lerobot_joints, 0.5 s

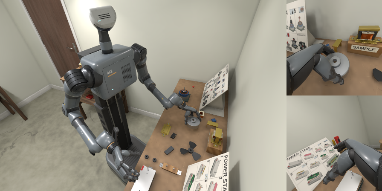R joints -38 14 2 121 -142 6 -137, 463 -240 211, 77 50 -39, 61 -76 22, 96, tips 17 -13 122, 29 106 123, 6 107 125, -18 107 121. L joints -16 22 -19 107 -21 -55 98, 494 294 65, 38 -26 -89, -56 -83 0, 90, tips 16 4 124, 29 -103 124, 6 -102 125, -13 -42 57. Torso joints 779. Base. Camera 746 -434 897, -56 55 -62, 74 67 -7
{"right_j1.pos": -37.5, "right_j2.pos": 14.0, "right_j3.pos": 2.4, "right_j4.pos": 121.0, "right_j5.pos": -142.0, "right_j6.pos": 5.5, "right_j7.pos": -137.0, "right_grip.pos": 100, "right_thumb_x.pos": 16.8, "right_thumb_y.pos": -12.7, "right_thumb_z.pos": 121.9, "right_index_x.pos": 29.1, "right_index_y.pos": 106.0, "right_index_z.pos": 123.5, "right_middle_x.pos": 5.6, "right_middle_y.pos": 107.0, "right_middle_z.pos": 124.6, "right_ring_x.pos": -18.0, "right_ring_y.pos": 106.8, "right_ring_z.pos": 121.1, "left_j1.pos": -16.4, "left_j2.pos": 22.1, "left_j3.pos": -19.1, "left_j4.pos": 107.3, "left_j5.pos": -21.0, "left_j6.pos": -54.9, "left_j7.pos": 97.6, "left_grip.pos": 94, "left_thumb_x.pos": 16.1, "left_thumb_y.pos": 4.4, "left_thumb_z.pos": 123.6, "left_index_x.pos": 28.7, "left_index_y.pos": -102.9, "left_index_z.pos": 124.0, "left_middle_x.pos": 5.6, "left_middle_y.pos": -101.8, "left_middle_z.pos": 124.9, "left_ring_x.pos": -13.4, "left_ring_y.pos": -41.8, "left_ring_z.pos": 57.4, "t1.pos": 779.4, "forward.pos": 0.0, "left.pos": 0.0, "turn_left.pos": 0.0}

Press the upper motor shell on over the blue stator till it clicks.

{"right_j1.pos": -37.6, "right_j2.pos": 14.0, "right_j3.pos": 2.4, "right_j4.pos": 121.1, "right_j5.pos": -141.9, "right_j6.pos": 5.6, "right_j7.pos": -137.0, "right_grip.pos": 100, "right_thumb_x.pos": 16.8, "right_thumb_y.pos": -12.7, "right_thumb_z.pos": 121.9, "right_index_x.pos": 29.1, "right_index_y.pos": 105.9, "right_index_z.pos": 123.5, "right_middle_x.pos": 5.6, "right_middle_y.pos": 107.0, "right_middle_z.pos": 124.6, "right_ring_x.pos": -18.0, "right_ring_y.pos": 106.8, "right_ring_z.pos": 121.1, "left_j1.pos": -22.6, "left_j2.pos": 23.9, "left_j3.pos": -13.7, "left_j4.pos": 116.7, "left_j5.pos": -19.6, "left_j6.pos": -60.9, "left_j7.pos": 99.1, "left_grip.pos": 78, "left_thumb_x.pos": 19.2, "left_thumb_y.pos": -31.2, "left_thumb_z.pos": 123.7, "left_index_x.pos": 26.9, "left_index_y.pos": -83.6, "left_index_z.pos": 127.6, "left_middle_x.pos": 5.6, "left_middle_y.pos": -82.7, "left_middle_z.pos": 124.8, "left_ring_x.pos": -13.5, "left_ring_y.pos": -42.8, "left_ring_z.pos": 56.4, "t1.pos": 778.7, "forward.pos": 0.0, "left.pos": 0.0, "turn_left.pos": 0.0}
